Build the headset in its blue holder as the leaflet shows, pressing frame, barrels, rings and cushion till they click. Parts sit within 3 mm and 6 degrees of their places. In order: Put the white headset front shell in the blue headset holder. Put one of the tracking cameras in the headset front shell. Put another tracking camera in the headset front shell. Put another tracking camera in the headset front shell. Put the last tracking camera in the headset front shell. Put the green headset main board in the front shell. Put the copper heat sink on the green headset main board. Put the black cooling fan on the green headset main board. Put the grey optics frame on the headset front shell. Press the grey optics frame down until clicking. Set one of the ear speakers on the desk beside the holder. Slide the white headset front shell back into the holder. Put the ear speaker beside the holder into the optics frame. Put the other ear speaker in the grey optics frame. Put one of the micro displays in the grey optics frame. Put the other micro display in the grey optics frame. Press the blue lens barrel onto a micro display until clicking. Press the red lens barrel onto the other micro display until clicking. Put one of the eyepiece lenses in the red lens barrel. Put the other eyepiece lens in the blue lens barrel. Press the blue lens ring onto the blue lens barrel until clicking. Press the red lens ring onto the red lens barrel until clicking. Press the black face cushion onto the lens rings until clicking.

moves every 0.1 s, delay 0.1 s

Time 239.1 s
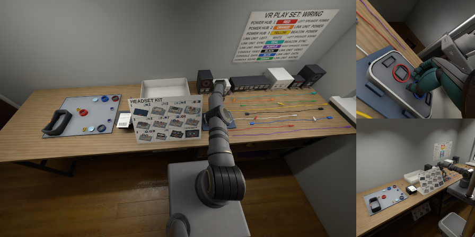C554 R571673377500600498509498400021t513523605i518555605m503556607e543611331 E495555

hold
Rm499507500
hold
Rm500506501
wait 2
R500501499t500504500i500497500m500500501
R500500499t500506500i500495500m500496500
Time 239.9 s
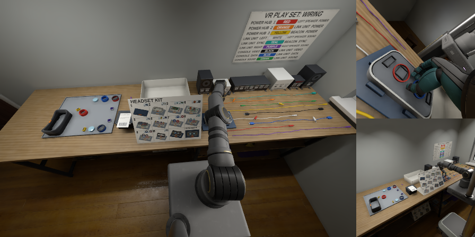C554 R571673378500600500508500400021t513523605i518555605m504556605e542609331 E495555

R500500501i500495500m500496500
R501500502t500505500i500495500m500495500
R501501502t500505500i500495500m500495500
Rt500505500i500495500m500495500
Rt500505500i500494500m500495500
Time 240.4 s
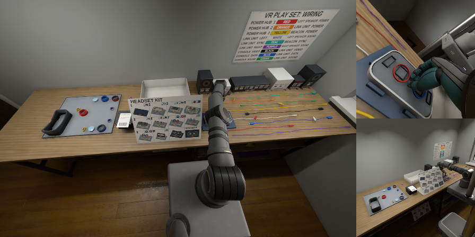C554 R571673378500600500508500400007t513530605i518549606m504551605e542610331 E495555

Rt500505500i500494500m500495500
Rt500504500m500494500
R500500501t500504499i500496499m500497499
Rt501508497i500494498m500496498
Rt500507498i500495498
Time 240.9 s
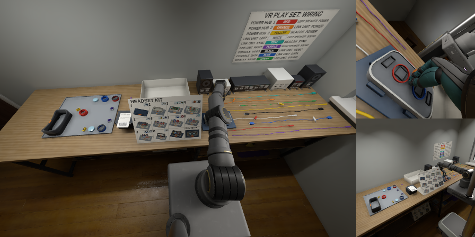C554 R571673378500600500508500400000t513535605i518544606m504546607e542610331 E495555

Rt500505498
Rt501504499
R500501501t501504499
hold
R500503501
R500504501
R500506501
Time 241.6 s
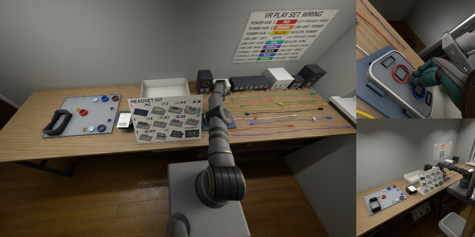C554 R571673378501600500508500400000t512537604i518545606m504546606e543610331 E495555

R500508501
R500509501
R500510502t501504498
R500511502i500496499
R500512502t501504498
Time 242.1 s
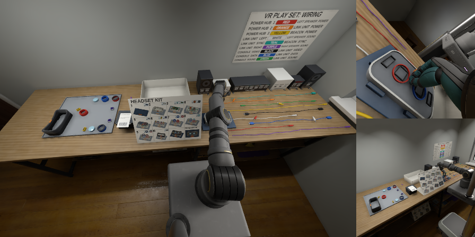C554 R571674378500600499508499400000t512537604i518543606m504545605e544612332 E495555

R500514502
R500501502500500500500t501504499
hold
hold
Rt501504498
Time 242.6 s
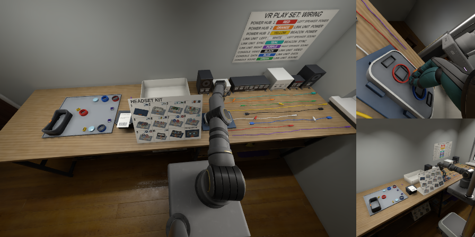C554 R571674378500600499508499400000t512536604i518543606m504545604e544612331 E495555

hold
hold
R499502502501500500500
hold
hold
hold
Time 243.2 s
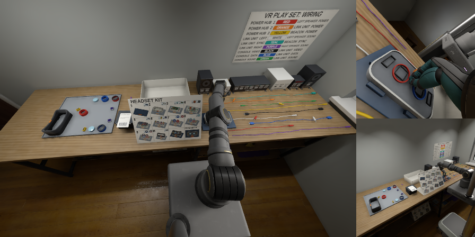C554 R571674378500600500508500400000t512536604i518544606m504545605e543611331 E495555

hold
R499495502
R499486503500498500500
R494466508500491500500
R489446514500482500500
R484432520500471500500
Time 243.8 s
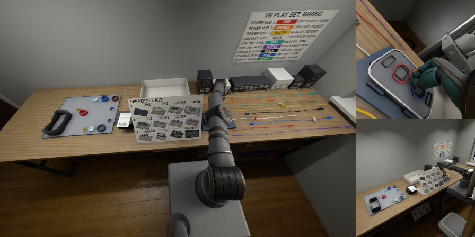C554 R570670378500600500510500401000t512537604i518544606m504545606e542608331 E495555

R481426523500463500500
R479426525500457500500i500497499
R478426525500455500500
R478426526500454500500
R479427525500454500500
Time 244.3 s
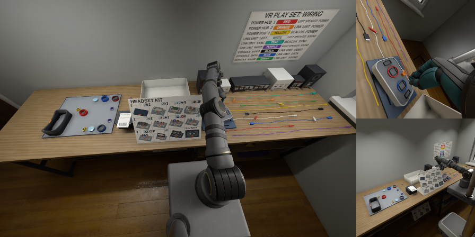C554 R564643387499600500554500416000t512536604i518543606m504544605e533596331 E495555

R480431524500456499500
R481436522500459499500e505489499
R480441520500461499500e503489498
R477446520500461500500e496486495
R480460515500469500500e491485494
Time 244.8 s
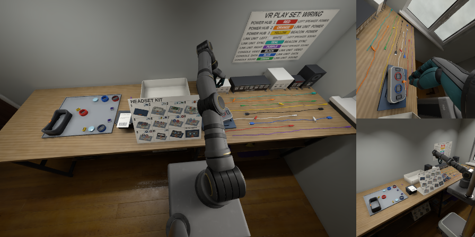C554 R555617397500600499592500460000t512536604i519543606m504544605e531589329 E495555

R486476509e492490496
Re496496498
hold
R500499501
hold
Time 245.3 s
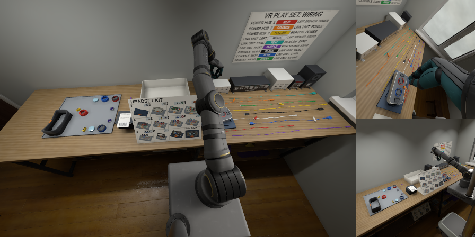C554 R550607400500600499599500486000t512536604i519543606m504544605e528585327 E495555

hold
hold
B500502500
B502510500
B505522500
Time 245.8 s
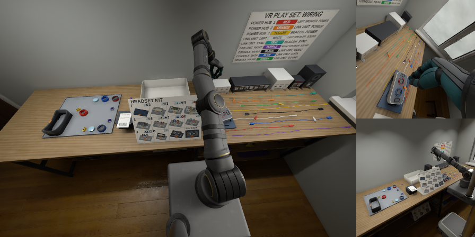C554 R550607400500600499599500486000t512536604i519543606m504544605e528586327 E495555

B508534500
B510544500
B512552500
B513559500
B514563500
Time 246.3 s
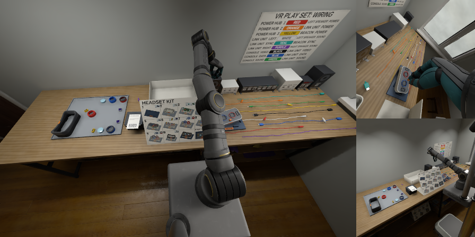C554 R550607400500600500599500486000t512536604i519543606m504544605e528586327 E495555

Rt501504499 B514564500
B514563500
B513559500
B512553500
B510545500
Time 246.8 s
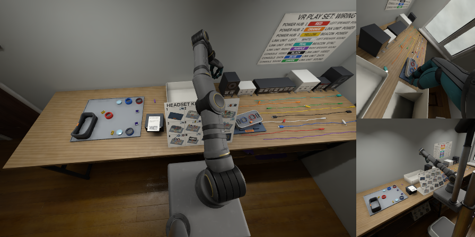C554 R550607400500600499599500486000t512536604i519543606m504544605e529586327 E495555

B508535500
B505523500
B503511500
hold
hold
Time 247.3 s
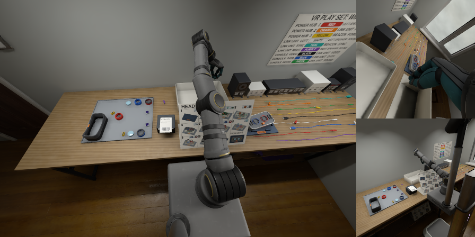C554 R551607400500600499599500486000t512536604i519543606m504544605e530586327 E495555

hold
hold
hold
hold
R493499499500495500500t501503499i499498499m500499500
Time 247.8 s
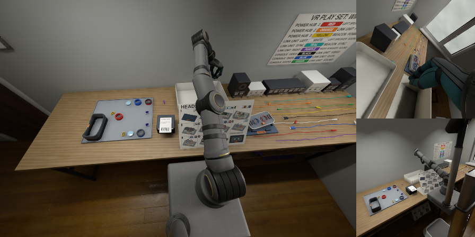C554 R550607400500600499599500486000t512536604i519543606m504544605e529586327 E495555

R485499495500490500500t501496500i500504500m500504500
R478499491500486500500t500488500i501514501m500511500
R476500489500484500500t500484500i501514500m500513500
R476500489500484500500i500511499
R471500488500480500500i499505499
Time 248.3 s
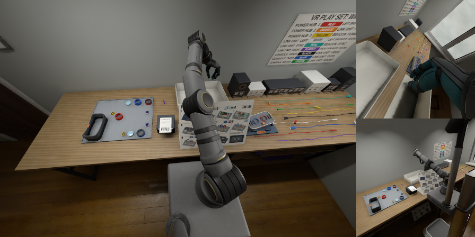C554 R545607399500600500600500498013t512527604i519554606m504553605e514577320 E495555

R458500484500472500500t501498500i499501499m500502500
R444500479500463500500t501500501i499500500
R435500475500458500500
R431501473500455500500
R430501473500454500500e493469441
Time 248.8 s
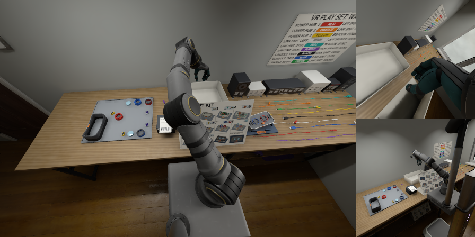C554 R528607393500600500593500537025t513521605i518558605m504558605e501565302 E495555

R430501473500453500500
R429501473500453500500
R430500473500453500500
R430500474500454500500
R430500474499454500500
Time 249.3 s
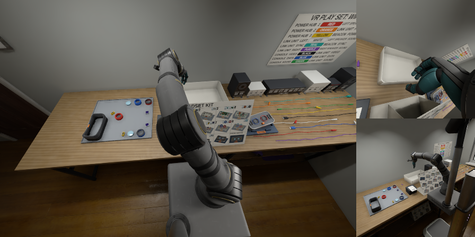C554 R500607383500600500554500584024t513521605i518558605m504558605e501554282 E495555

R430500474499454500500
R430499474500453500500
R431498475500453501500
R431499475500453501500
R432499475500453501500
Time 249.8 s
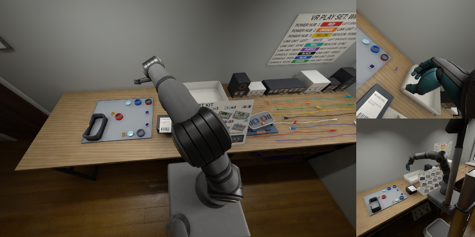C554 R472607373501600500494500600024t513521605i518558605m504558605e509549277 E495555

R432503475500454501500
R434512476500456501500
R437525478500459501500
R444543481499465501500
R451558483499469501500
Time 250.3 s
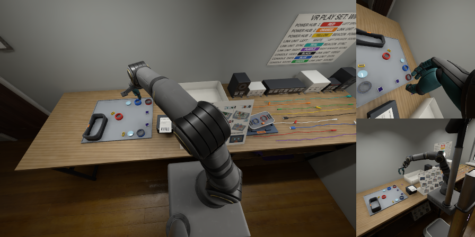C554 R446610363501600501438500578024t513521605i518558605m504558605e508550281 E495555

R456569485499472501500e476524528
R460574486499474502500e476528531
R462576487499475501500
R463577487499475501500
R463578487499475501500
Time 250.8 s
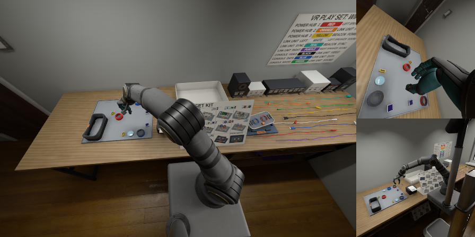C554 R427635357501600501412501548024t513521605i518558605m504558605e499559292 E495555

R463578487499475501500
R463577487499475502500
R466572488499476502500
R472561491499480502500
R480546493499485501500
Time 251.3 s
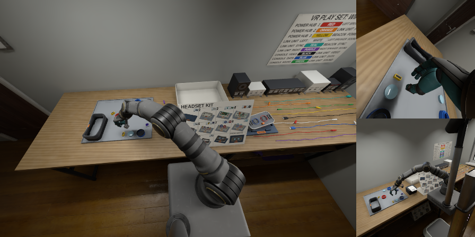C554 R412665351501600500401501515024t513521605i518558605m504558605e490580305 E495555

R488531496500491501500
R494518498500495501500
R497509499
hold
hold
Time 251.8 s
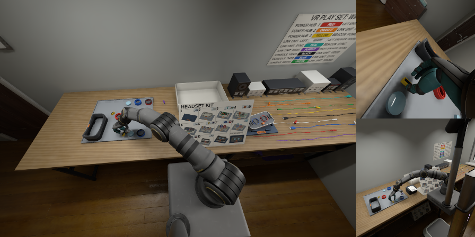C554 R406677349500600500400500501024t513521605i518558605m504558605e487594309 E495555

hold
hold
R501504500
R501509500
R501513499
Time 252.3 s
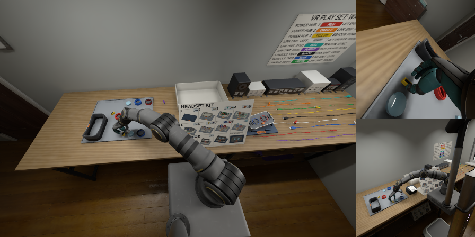C554 R406678349500600500400500501024t513521605i518558605m504558605e487595309 E495555

R501513499
R501509499
R501506500
R501502500
hold
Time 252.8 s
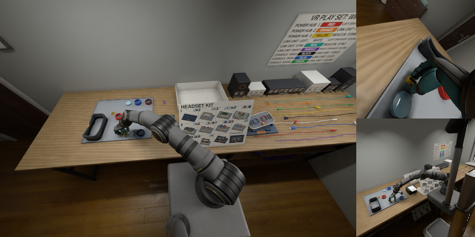C554 R406682349500600500400500501024t513521605i518558605m504558605e487598309 E495555

hold
Rt500504500i500498500m500498500
Rt500506500i500495500m500495500
Rt500506500
Rt500506500i500495500m500495500
Rt500505500i500495500m500495500
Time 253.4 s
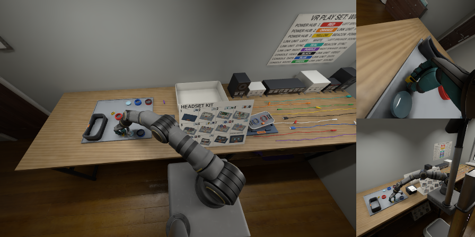C554 R406682349500600500400500501014t513527605i518553605m504553605e487598309 E495555

Rt500505500i500495500m500495500
Rt500501500i500498500m500497500
Rt500506498i500497499m500499499
Rt501512495i500494497m500498498
Rt501516494i500492497m500497498
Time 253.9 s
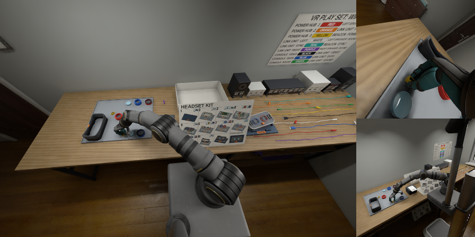C554 R406682349500600500400500501009t513529605i518550606m503550605e487598309 E495555

Rt501514495m500496498
Ri499491497m500495498
hold
hold
R501493500
